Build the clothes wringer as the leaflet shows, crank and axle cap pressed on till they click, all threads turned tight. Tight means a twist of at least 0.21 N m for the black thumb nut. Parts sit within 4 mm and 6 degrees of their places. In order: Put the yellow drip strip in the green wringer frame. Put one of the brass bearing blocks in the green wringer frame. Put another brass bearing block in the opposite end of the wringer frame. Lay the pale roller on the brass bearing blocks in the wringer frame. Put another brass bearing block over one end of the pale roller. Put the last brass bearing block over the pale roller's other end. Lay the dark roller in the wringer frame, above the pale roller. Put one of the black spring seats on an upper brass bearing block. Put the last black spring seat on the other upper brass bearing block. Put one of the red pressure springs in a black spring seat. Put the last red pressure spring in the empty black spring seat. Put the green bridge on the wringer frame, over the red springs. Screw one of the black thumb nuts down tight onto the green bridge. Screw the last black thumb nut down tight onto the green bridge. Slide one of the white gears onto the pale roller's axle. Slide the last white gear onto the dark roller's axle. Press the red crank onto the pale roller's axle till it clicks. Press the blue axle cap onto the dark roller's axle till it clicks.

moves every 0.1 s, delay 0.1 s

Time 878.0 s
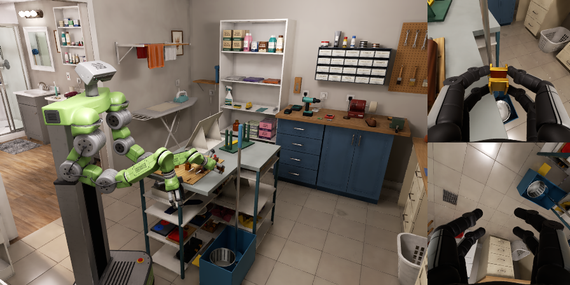C521 R465698548526597499502500600051t518467647i518533646m482533646r482467646e379670550 L518701651564556552563500422023t518519646i518480646m482480646r482519646e405684638

B562471499
B563470500
B564470500
B565469500
B565469500
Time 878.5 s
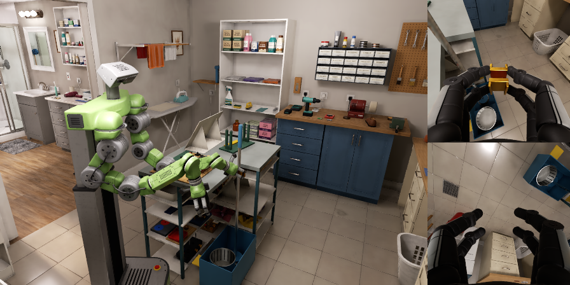C521 R498698531526597499502500600051t518467647i518533646m482533646r482467646e411670533 L551701634564556552563500422023t518519646i518480646m482480646r482519646e438684622

B565469500
B565470499
B565469499
B565469499
B564469500
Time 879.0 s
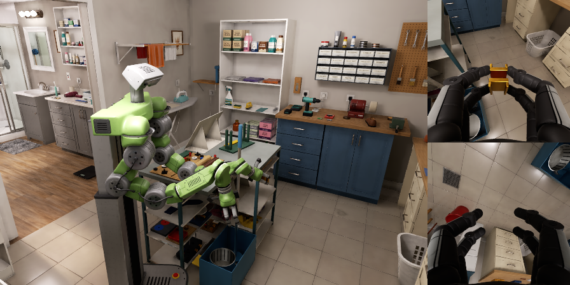C521 R531698514526597499502500600051t518467647i518533646m482533646r482467646e445670516 L584701617564556552563500422023t518519646i518480646m482480646r482519646e471684605

B563470500
B562471500
B562471499
B560471499
B559472500
